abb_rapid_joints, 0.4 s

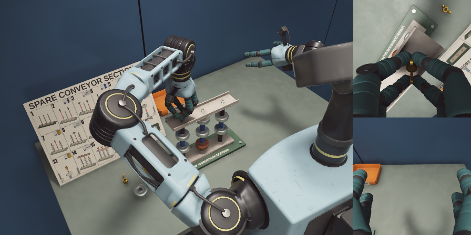R joints 40 66 -30 125 38 -61 136, 585 -271 284, 90 8 -44, 9 -100 -1, 112, tips 19 -66 131, 19 66 131, -19 66 131, -19 -66 131. L joints 120 28 -110 91 -64 85 97, 487 102 247, 0 0 -100, 77 64 0, 0, tips 18 6 131, 19 -8 131, -19 -8 131, -19 7 131. Torso joints 724. Base. Camera -214 439 941, 67 -30 -68, -44 -90 -4
T_ROB_R: MoveAbsJ [39.7,65.9,-30.2,124.9,37.7,-61.5,136.3], vmax, fine, tool0;
T_ROB_R: g_MoveTo 111.7;
T_ROB_R: Set_thumb [18.6,-66.0,131.1];
T_ROB_R: Set_index [18.6,65.9,131.1];
T_ROB_R: Set_middle [-18.6,65.9,131.1];
T_ROB_R: Set_ring [-18.6,-65.9,131.1];
T_ROB_L: MoveAbsJ [119.7,28.3,-109.9,90.5,-64.2,85.4,96.7], vmax, fine, tool0;
T_ROB_L: g_MoveTo 0.0;
T_ROB_L: Set_thumb [18.4,6.5,130.9];
T_ROB_L: Set_index [18.6,-8.3,130.6];
T_ROB_L: Set_middle [-18.6,-7.9,130.9];
T_ROB_L: Set_ring [-18.6,6.9,130.7];
Set_torso [724.1];
Set_base [0.0,0.0,0.0];

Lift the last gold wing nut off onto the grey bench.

T_ROB_R: MoveAbsJ [39.8,65.8,-30.3,125.0,37.7,-61.5,136.3], vmax, fine, tool0;
T_ROB_R: Set_thumb [18.6,-65.8,131.2];
T_ROB_R: Set_index [18.6,65.7,131.2];
T_ROB_R: Set_middle [-18.6,65.7,131.2];
T_ROB_R: Set_ring [-18.6,-65.7,131.2];
T_ROB_L: MoveAbsJ [121.0,32.2,-108.7,90.6,-64.2,88.9,87.8], vmax, fine, tool0;
T_ROB_L: Set_thumb [18.4,-4.9,125.3];
T_ROB_L: Set_index [18.6,6.3,122.8];
T_ROB_L: Set_middle [-18.6,9.0,122.1];
T_ROB_L: Set_ring [-18.6,-7.9,123.0];
Set_base [-0.1,0.0,0.0];
